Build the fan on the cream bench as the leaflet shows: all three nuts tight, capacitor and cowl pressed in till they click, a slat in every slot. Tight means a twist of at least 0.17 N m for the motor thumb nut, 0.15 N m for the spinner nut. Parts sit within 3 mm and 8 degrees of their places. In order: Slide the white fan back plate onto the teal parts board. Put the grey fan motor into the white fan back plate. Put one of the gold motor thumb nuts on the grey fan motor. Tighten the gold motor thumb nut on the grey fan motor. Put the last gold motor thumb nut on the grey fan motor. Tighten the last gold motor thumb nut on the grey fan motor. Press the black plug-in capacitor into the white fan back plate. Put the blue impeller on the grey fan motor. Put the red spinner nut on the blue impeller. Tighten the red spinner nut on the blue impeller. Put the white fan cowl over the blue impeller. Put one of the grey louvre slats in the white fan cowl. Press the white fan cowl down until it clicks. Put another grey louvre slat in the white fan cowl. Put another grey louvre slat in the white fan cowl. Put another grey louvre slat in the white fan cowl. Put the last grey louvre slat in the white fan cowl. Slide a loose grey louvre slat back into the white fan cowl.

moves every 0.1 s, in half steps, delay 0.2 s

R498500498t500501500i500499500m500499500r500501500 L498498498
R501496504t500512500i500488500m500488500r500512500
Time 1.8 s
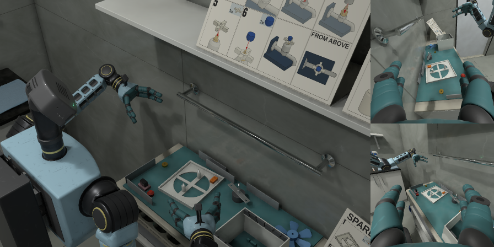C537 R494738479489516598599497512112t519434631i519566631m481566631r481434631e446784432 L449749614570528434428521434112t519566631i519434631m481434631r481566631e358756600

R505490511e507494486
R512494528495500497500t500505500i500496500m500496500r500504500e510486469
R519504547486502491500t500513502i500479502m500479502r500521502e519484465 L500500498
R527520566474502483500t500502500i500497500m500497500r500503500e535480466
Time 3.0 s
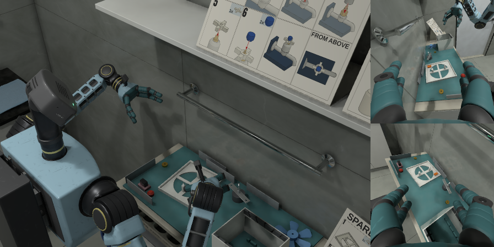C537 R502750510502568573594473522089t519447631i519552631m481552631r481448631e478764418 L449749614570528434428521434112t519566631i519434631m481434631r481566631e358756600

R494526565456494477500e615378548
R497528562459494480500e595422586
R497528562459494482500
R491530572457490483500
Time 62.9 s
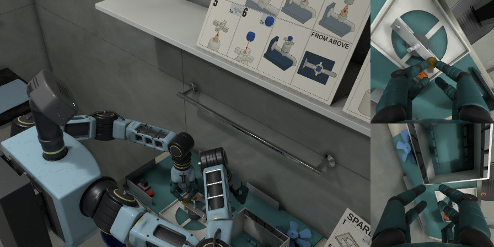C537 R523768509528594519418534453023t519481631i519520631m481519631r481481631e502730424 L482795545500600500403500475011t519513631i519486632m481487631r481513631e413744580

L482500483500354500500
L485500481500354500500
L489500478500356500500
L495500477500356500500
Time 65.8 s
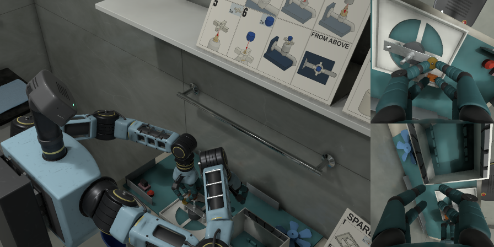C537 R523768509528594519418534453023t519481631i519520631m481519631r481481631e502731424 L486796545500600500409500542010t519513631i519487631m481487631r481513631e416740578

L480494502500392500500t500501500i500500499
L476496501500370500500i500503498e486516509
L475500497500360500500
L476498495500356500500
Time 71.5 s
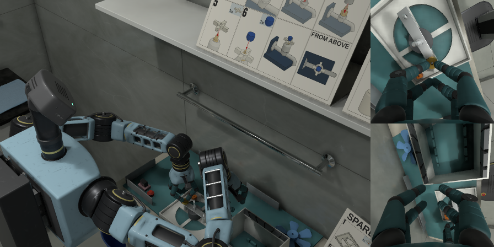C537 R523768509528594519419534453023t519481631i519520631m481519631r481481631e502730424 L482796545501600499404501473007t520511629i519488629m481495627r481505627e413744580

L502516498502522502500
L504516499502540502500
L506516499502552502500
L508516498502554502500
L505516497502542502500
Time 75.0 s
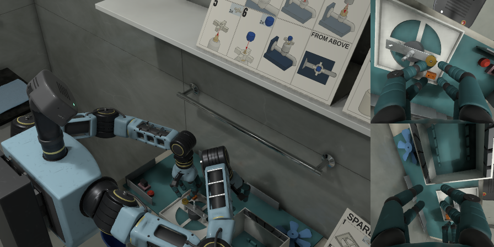C537 R526768512528594518418533453033t519475631i519524632m481524631r481476631e504733429 L484792546501600500409501541020t518518631i519482631m481483631r481517631e414739582

R545526566517556511500 L415476588513500464500e382496604
R541518563520570514500 L405474597514500460500e360492601
R536518551520576516500 L398468603517498464500
R529530539520578516500 L396464605516498472500
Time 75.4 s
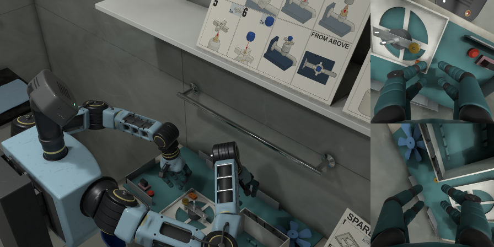C537 R534772522527595518409531472034t519475631i519525632m481525631r481475631e507739440 L474788559517598506410513542020t518518631i519482631m481483631r481518631e396738598

R524546523516580519500 L398460604517498482500
R515558513515580521500 L400458604517498494500
R510562508511580522500 L402456606516498507500
R505566505508580525500 L402454606514496515500
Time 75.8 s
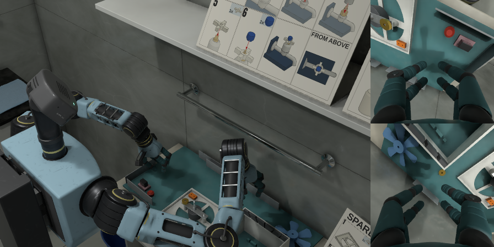C537 R539778528524596516404521517034t519475631i519525632m481525631r481475631e506744448 L458782576533593515413524543020t518518631i519482631m481483631r481518631e372735608

R505566503503578524500 L406454603510496516500
R505566503501574524500 L411454596507498513500
R502564502498566521500 L421458585504498509500
R502558502498556519500 L432462572
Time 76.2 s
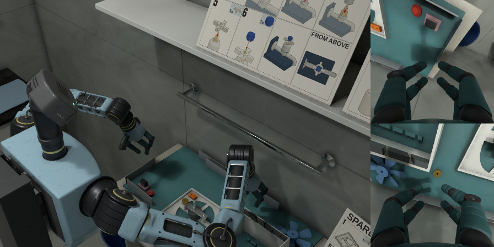C537 R540789529517598511419507558034t519475631i519525632m481525631r481475631e505749453 L442775593527594522411516543020t518518631i519482631m481483631r481518631e355729610

R500550500497544515500 L447470557
R500542500498530509500 L462478541
R500530498499520504500 L475486526
hold
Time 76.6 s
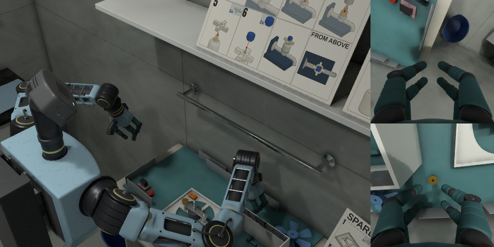C537 R541798530508600506441500581034t519475631i519525632m481525631r481475631e503752458 L432769604525594523411513543020t518518631i519482631m481483631r481518631e343725608

R500506498
hold
hold
hold
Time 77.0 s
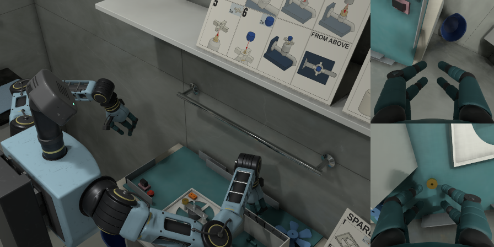C537 R541801530507600505446500584034t519475631i519525632m481525631r481475631e503753458 L429768607524594523410513543020t518518631i519482631m481483631r481518631e341725608

hold
hold
L499500496
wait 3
R500510500
R500520500
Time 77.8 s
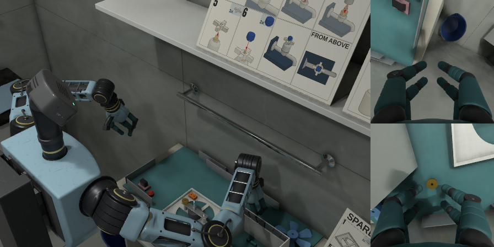C537 R541801530507600505446500584034t519475631i519525632m481525631r481475631e503753458 L430768607524594523410512542020t518518631i519482631m481483631r481518631e342725608

R500528500
R498528498
R498520498
hold
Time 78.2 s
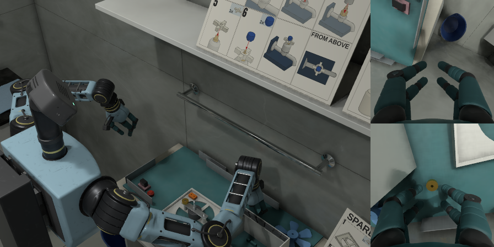C537 R541805530507600505446500584034t519475631i519525632m481525631r481475631e502754459 L430768607524594523410513542020t518518631i519482631m481483631r481518631e342725608

hold
hold
Rt500505500i500494500m500495500r500505500
hold
R500500498t500505500m500495500r500505500
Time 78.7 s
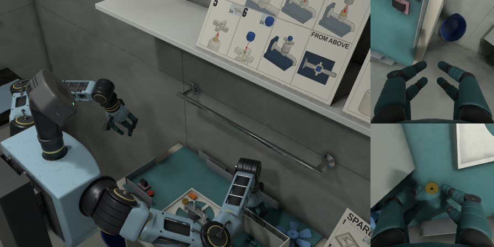C537 R541806530507600505446500584034t519475631i519525631m481525631r481475631e502754459 L430768607524594523410513542020t518518631i519482631m481483631r481518631e342725608

Rt500505500i500493499m500495500r500505500
Rt500505500i500493499m500495500r500505500
R500500498500500500500t500505500i500493499m500495500r500505500
R500500498t500501500i500497500m500495500r500505500
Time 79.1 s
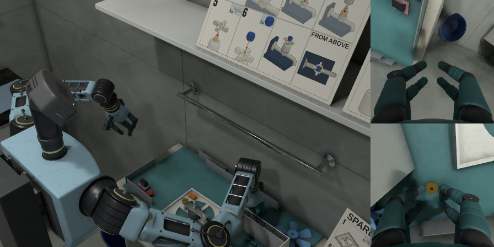C537 R541806530507600505446500584023t519482631i519521632m481518631r481481631e502754459 L429768607524594523410513542020t518518631i519482631m481483631r481518631e342725608

Ri500499500m500495500r500505500
Rm500495500r500505500
Rm500495500r500505500
Rm500495500r500505500
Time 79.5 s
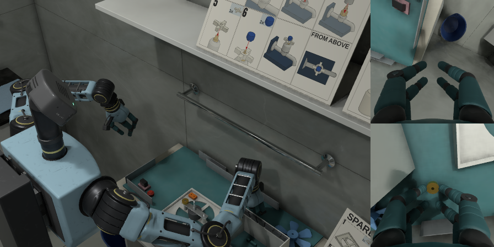C537 R541806530507600505446500584021t519483631i519519632m481513631r481487631e502754459 L430768607524594523410513542020t518518631i519482631m481483631r481518631e342725608

Rm500495500r500505500
Rm500495500r500505500
Rt500504499i500493498m500496498r500504498
Rt500508497i500488496m500491495r500509495
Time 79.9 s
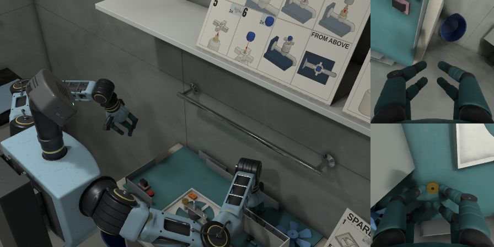C537 R541806530507600505446500584021t519483631i519519632m481507632r481493631e502754459 L430768607524594523410513542020t518518631i519482631m481483631r481518631e342725608

Rt500510496i500484494m500487493r500512493
Ri500484494
Rt500509497
hold
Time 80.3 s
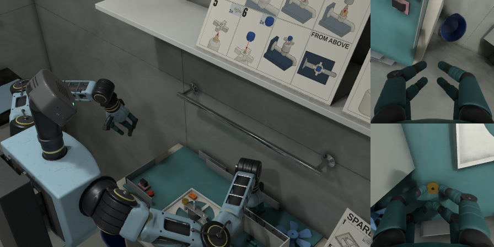C537 R541807530507600505446500584018t519484631i519519631m481506631r481494630e502754459 L430768607524594523410513542020t518518631i519482631m481483631r481518631e342725608

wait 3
R500500498
hold
hold
R498488498
R496476499500498500500
R490468500498486498500
R484468500498470498500
R478474501496452499500
